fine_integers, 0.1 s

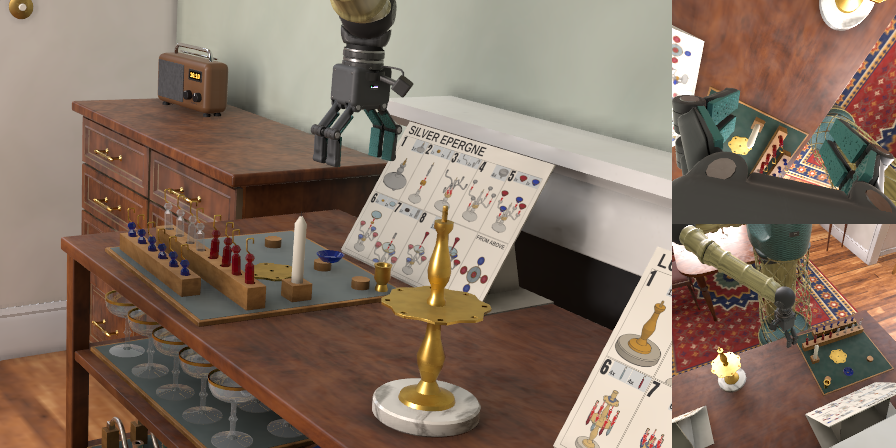R 775 -263 298, -2 -1 -100, -97 -24 2, 108. Base. Camera -111 -1728 657, 49 83 -26, 87 -49 7
77533,-26264,29769,24609,-19289,-139,10779,0,0,0

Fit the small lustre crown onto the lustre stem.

78074,-21109,28142,25655,-18022,-150,10780,4,0,3
